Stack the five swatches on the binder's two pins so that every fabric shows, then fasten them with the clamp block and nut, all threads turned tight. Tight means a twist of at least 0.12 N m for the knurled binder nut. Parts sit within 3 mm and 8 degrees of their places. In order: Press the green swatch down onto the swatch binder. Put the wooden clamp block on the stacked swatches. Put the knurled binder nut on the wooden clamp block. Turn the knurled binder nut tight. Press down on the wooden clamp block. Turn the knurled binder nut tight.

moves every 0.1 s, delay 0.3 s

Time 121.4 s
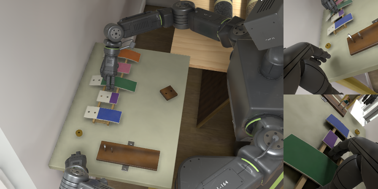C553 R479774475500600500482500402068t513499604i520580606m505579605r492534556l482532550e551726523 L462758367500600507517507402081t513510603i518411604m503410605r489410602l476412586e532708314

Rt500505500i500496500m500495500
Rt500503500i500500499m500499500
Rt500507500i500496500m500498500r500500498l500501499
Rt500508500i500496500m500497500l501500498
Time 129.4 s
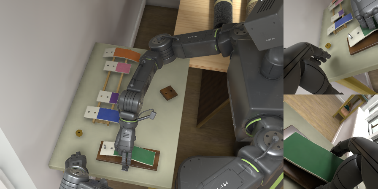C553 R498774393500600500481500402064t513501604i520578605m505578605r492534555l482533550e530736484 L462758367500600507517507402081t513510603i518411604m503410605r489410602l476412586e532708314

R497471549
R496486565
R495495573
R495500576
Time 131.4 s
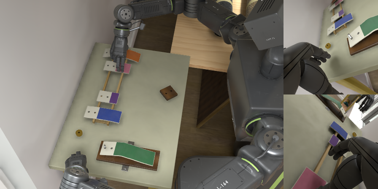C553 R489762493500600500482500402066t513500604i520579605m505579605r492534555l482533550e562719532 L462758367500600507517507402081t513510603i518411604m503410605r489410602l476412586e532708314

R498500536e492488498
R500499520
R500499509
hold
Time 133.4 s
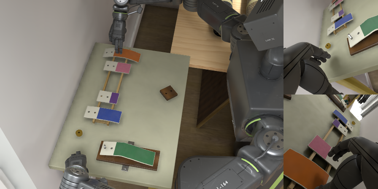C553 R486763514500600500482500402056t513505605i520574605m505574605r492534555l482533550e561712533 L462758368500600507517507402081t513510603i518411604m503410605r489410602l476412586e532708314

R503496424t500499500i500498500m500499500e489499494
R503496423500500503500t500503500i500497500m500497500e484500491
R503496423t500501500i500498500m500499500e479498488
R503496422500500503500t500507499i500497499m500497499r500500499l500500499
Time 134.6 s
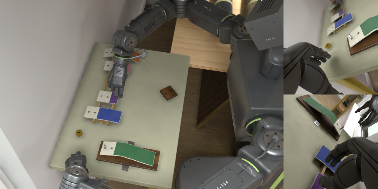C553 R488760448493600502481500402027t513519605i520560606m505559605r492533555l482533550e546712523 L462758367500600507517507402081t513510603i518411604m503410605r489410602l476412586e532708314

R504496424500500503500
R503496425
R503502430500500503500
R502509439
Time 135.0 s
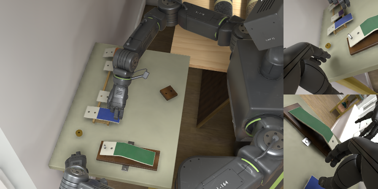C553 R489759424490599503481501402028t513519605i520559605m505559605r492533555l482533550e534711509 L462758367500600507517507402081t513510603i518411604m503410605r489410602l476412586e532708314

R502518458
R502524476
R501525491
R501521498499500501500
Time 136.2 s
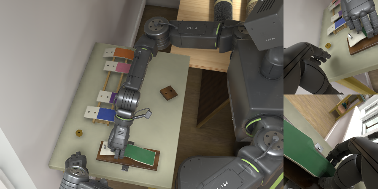C553 R490772394487599502481500402028t513519605i520560605m505559605r492533555l482533550e524717485 L462758367500600507517507402081t513510603i518411604m503410605r489410602l476412586e532708314

hold
hold
hold
R501499503
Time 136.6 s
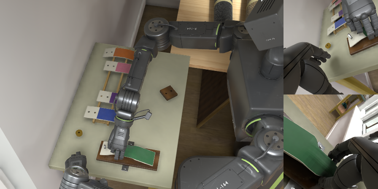C553 R490773394486599502481500402028t513519605i520560605m505559605r492533555l482533550e524718485 L462758367500600507517507402081t513510603i518411604m503410605r489410602l476412586e532708314

hold
hold
hold
hold
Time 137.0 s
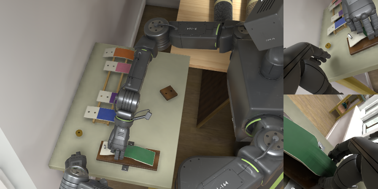C553 R490773394486599502481500402028t513519605i520560605m505559605r492533555l482533550e524718485 L462758367500600507517507402081t513510603i518411604m503410605r489410602l476412586e532708314

Rt500497500i500503500m500504500
Rt500491500i500508500m500509500
Rt500486500i500513500m500514500
Rt500483500i500516500m500516500
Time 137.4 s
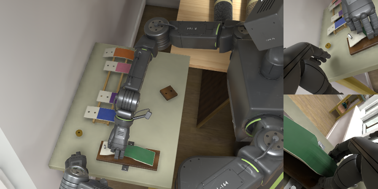C553 R490773395486599502481500402028t513519605i520560605m505559605r492533555l482533550e524718486 L462758367500600507517507402081t513510603i518411604m503410605r489410602l476412586e532708314

Rt500488500
hold
Ri500502500
hold
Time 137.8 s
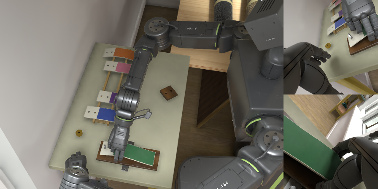C553 R490773395486599502481500402053t513506605i520572605m505573605r492533555l482533550e524718486 L462758367500600507517507402081t513510603i518411604m503410605r489410602l476412586e532708314

hold
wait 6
R501493501
R501486501
R501477503
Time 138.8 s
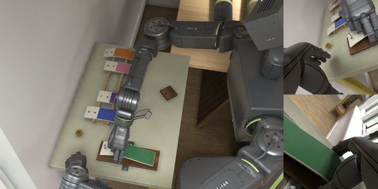C553 R490773395486599502481500402067t513500605i520579605m505579605r492533555l482533550e524718486 L462758367500600507517507402081t513510603i518411604m503410605r489410602l476412586e532708314

R501473506
R502479515
R502488524
R501497528
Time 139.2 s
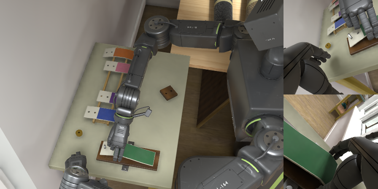C553 R490769395486599502481500402067t513500605i520579605m505579605r492533555l482533550e524716486 L462758367500600507517507402081t513510603i518411604m503410605r489410602l476412586e532708314

R501501525
R501501517
hold
hold
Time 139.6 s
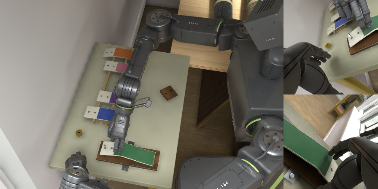C553 R490765402486599502481500402067t513500605i520579605m505579605r492533555l482533550e525714492 L462758367500600507517507402081t513510603i518411604m503410605r489410602l476412586e532708314

hold
hold
R501501500
R501503500
R501504500
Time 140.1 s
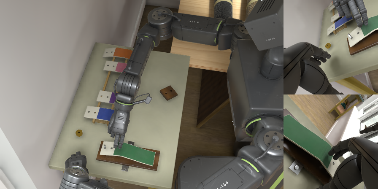C553 R490765405486599502481500402067t513500605i520579605m505579605r492533555l482533550e527714495 L462758367500600507517507402081t513510603i518411604m503410605r489410602l476412586e532708314

R501505501
R501506501
R501506501e499500498
R501506501
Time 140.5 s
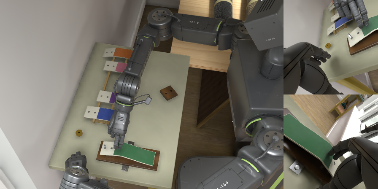C553 R490766405486599502481500402067t513500605i520579605m505579605r492533555l482533550e527714495 L462758367500600507517507402081t513510603i518411604m503410605r489410602l476412586e532708314

R501506500
R501506500
R501507500
R501507501
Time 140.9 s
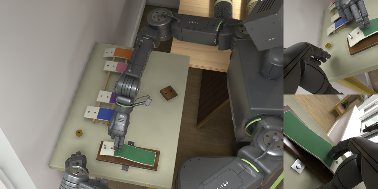C553 R490768405486599502481500402067t513500605i520579605m505579605r492533555l482533550e527715495 L462758367500600507517507402081t513510603i518411604m503410605r489410602l476412586e532708314

R501506501
R502506501
R502505501
R502504500
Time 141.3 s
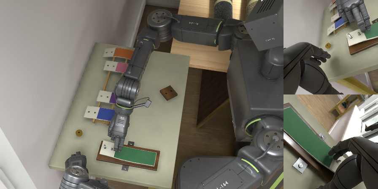C553 R490770405486599502481500402067t513500605i520579605m505579605r492533555l482533550e527716495 L462758367500600507517507402081t513510603i518411604m503410605r489410602l476412586e532708314

R501502500
hold
hold
hold
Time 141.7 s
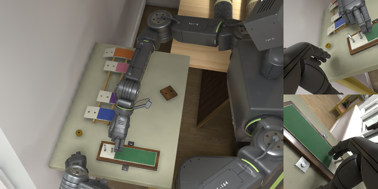C553 R490772405486599502481500402067t513500605i520579605m505579605r492533555l482533550e527717495 L462758367500600507517507402081t513510603i518411604m503410605r489410602l476412586e532708314

R501493502
R501486504
R501475514
R502469526500500499500
R501474544
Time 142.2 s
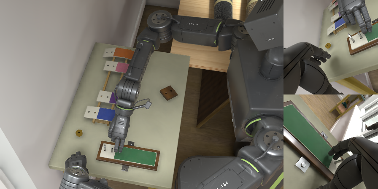C553 R490772405486599502481500402067t513500605i520579605m505579605r492533555l482533550e527717494 L462758367500600507517507402081t513510603i518411604m503410605r489410602l476412586e532708314

R500484558500500498500
R499494568499500497500e529496545
R499499572
R499500573500500497500
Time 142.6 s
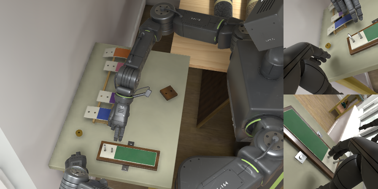C553 R490763414487599502481500402067t513500605i520579605m505579605r492533555l482533550e529713501 L462758367500600507517507402081t513510603i518411604m503410605r489410602l476412586e532708314

R500500573500500497500
R499500572500500497500
R499500572500500497500
R499500572500499497500e530498524
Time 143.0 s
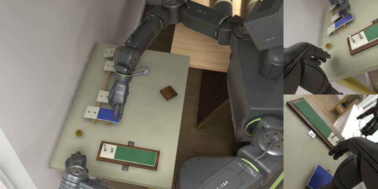C553 R489763436490599502481500402067t513500605i520579605m505579605r492533555l482533550e539712516 L462758367500600507517507402081t513510603i518411604m503410605r489410602l476412586e532708314

R499499573500500497500e530497522
R499500572500500497500e527498518
R499500572500500497500e522499514
R499500571e518497511
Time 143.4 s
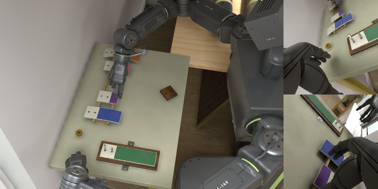C553 R488763459493600501482500402067t513500605i520579605m505579605r492533555l482533550e551712526 L462758367500600507517507402081t513510603i518411604m503410605r489410602l476412586e532708314

R499500572500500497500
R499499571
R499499571500500497500
R499499567
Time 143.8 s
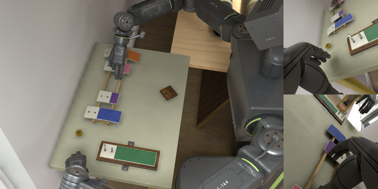C553 R488763483496600500482500402067t513500605i520579605m505579605r492533555l482533550e559711532 L462758367500600507517507402081t513510603i518411604m503410605r489410602l476412586e532708314

R499500561500500498500
R500500548500500498500
R500499534
R501499518
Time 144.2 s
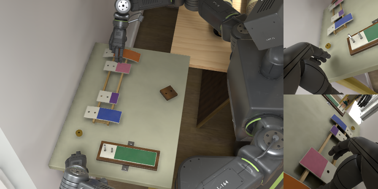C553 R487763505498600500482499402067t513500605i520579605m505579605r492533555l482533550e563711533 L462758367500600507517507402081t513510603i518411604m503410605r489410602l476412586e532708314

R501499508
hold
hold
hold
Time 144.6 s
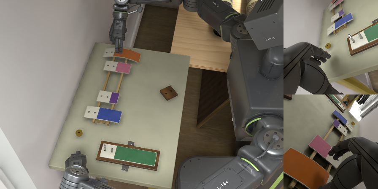C553 R487763516500600499482499402067t513500605i520579605m505579605r492533555l482533550e561712533 L462758368500600507517507402081t513510603i518411604m503410605r489410602l476412586e532708314

hold
hold
R501499498
R501499497
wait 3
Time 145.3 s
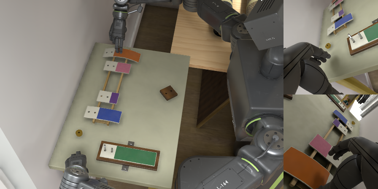C553 R487763517500600500482500402067t513500605i520579605m505579605r492533555l482533550e561712533 L462758367500600507517507402081t513510603i518411604m503410605r489410602l476412586e532708314

hold
R501506499
R501513499
R501522499
R500526500
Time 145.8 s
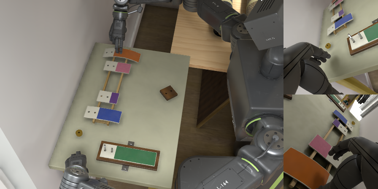C553 R487763516500600500482500402067t513500605i520579605m505579605r492533555l482533550e561712533 L462758367500600507517507402081t513510603i518411604m503410605r489410602l476412586e532708314

R501525500e494506496
R501520499
R501511499
R501505499
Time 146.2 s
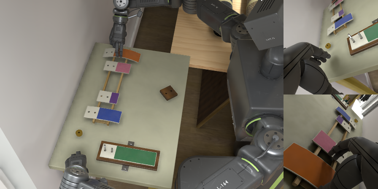C553 R486770516500600499482499402067t513500605i520579605m505579605r492533555l482533550e561714532 L462758367500600507517507402081t513510603i518411604m503410605r489410602l476412586e532708314

hold
Rt500502500i500496500m500497500
Rt500507500i500494500m500495500
Rt500509500m500495500
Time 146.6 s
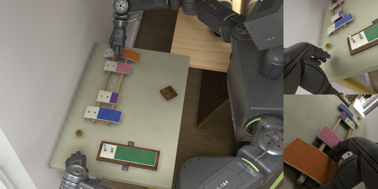C553 R486774516500600499482499402067t513500605i520579605m505579605r492533555l482533550e560715532 L462758367500600507517507402081t513510603i518411604m503410605r489410602l476412586e532708314

Rt500504500i500494500m500495500
Rt500503500m500495500
Rt500502500i500498500m500498500
Rt500507500i500497500m500497500r500501498l500500498
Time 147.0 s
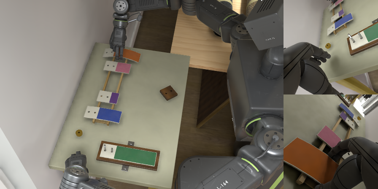C553 R486774516500600500482500402055t513506605i520573605m505574605r492533555l482533550e560715531 L462758367500600507517507402081t513510603i518411604m503410605r489410602l476412586e532708314

Rt500508500i500496500m500497500r500500497l501500498
Rt500499500i500499500m500499500r500500501l501500500
Rt500503499i500498500m500497500r500500501
R501498500r500501499l500500499
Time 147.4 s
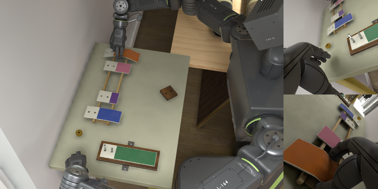C553 R486774516500600500482500402047t513510605i520570605m505570605r492534554l482533549e560715531 L462758367500600507517507402081t513510603i518411604m503410605r489410602l476412586e532708314

R501494500t500502500i500499500m500499500r500500498
R501487499501500501500r500500498
R501475498501500502500t500498500i500501500
R502464495501500503500m500501500
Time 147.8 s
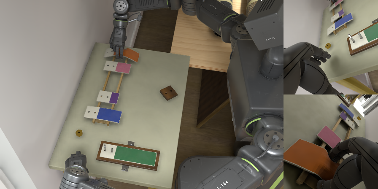C553 R486774516500600500482500402041t513514604i520567605m505567605r492534553l483533549e560715531 L462758367500600507517507402081t513510603i518411604m503410605r489410602l476412586e532708314

R503458480501500505500t500498500r500500501
R504459463501500506500i500501500
R505471444501500507500
R506484432501500507500l500500501
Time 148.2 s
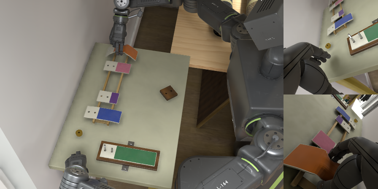C553 R486766516498600501482500402043t513512604i520568605m505568605r492534552l482533548e561713533 L462758368500600507517507402081t513510603i518411604m503410605r489410602l476412586e532708314

R507494426501500506500e499496500
R507498423500500506500r500500501
R507499423500500506500
R507500422500500506500
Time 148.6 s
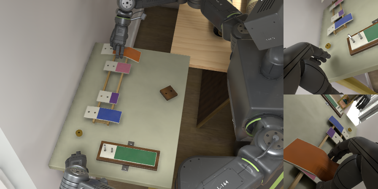C553 R487757499490599503482501402045t512511604i520569605m505568605r492534553l482533548e566710535 L462758367500600507517507402081t513510603i518411604m503410605r489410602l476412586e532708314

R507500422500500507500
R507500422500500507500
R507500422500499507500e466501479
R507500422500499506500
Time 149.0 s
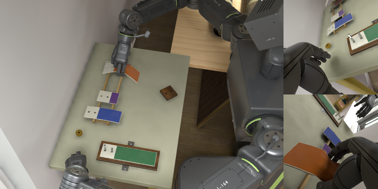C553 R489757475484599504481501402045t512511604i520569605m505569605r492534554l482533549e563709534 L462758367500600507517507402081t513510603i518411604m503410605r489410602l476412586e532708314

R507500422500499506500
R507500423501500506500
R506500423501500507500
R506499423501500507500
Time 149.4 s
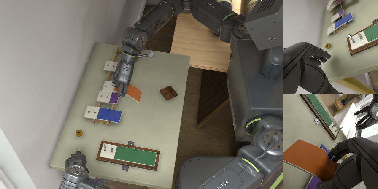C553 R491757450477597505482501402045t512511604i520569605m505569605r492534554l482533549e553710528 L462758367500600507517507402081t513510603i518411604m503410605r489410602l476412586e532708314

R507499423500500507500e458506447
R507500424500500507500e461504444
R506502427500500506500
R505505432501500506500
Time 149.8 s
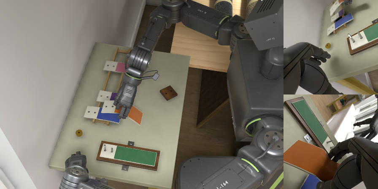C553 R492757425470595506482501402045t512511604i520569605m505569605r492534554l482533549e539711516 L462758367500600507517507402081t513510603i518411604m503410605r489410602l476412586e532708314

R502512446501500505500
R499519461
R497521478500500503500
R497519490
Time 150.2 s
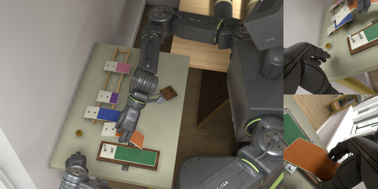C553 R494758402464593507482500402045t512511604i520569605m505569605r492534554l482533549e528713497 L462758367500600507517507402081t513510603i518411604m503410605r489410602l476412586e532708314

R498513497
hold
hold
hold
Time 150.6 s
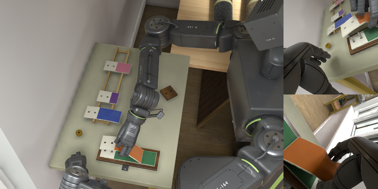C553 R493764394462592507482500402045t512511604i520569605m505569605r492534554l482533549e524717487 L462758367500600507517507402081t513510603i518411604m503410605r489410602l476412586e532708314

hold
R501499501
hold
R501499502
